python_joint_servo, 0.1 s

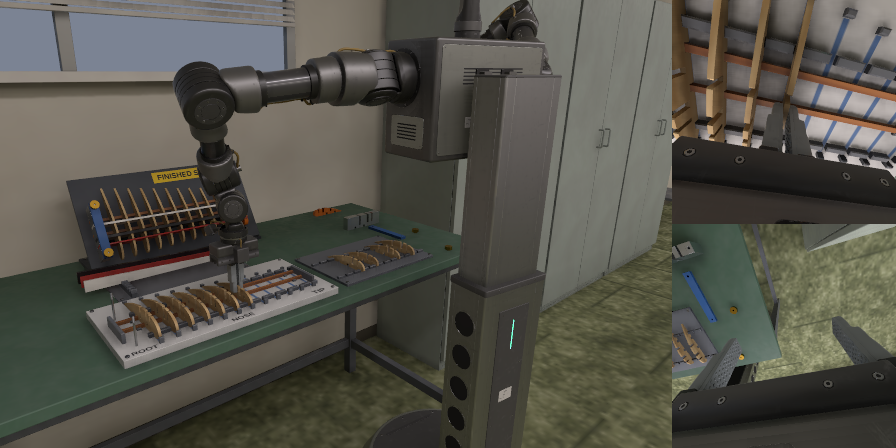R joints -49 139 31 110 -53 19 142, 492 -387 1138, 0 0 -100, 13 -99 0, 110. L joints 67 88 -122 111 -37 -18 -67, 224 552 868, 0 0 -100, 15 -99 0, 5. Torso joints 882. Base. Camera -877 934 1383, 82 -50 -29, -52 -85 0
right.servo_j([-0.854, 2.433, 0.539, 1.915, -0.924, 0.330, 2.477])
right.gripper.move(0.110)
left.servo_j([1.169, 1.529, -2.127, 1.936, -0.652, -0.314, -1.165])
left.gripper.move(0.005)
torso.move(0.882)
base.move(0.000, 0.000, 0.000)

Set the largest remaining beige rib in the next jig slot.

right.servo_j([-0.854, 2.435, 0.540, 1.914, -0.925, 0.331, 2.478])
left.servo_j([1.167, 1.525, -2.129, 1.929, -0.649, -0.306, -1.167])
left.gripper.move(0.000)
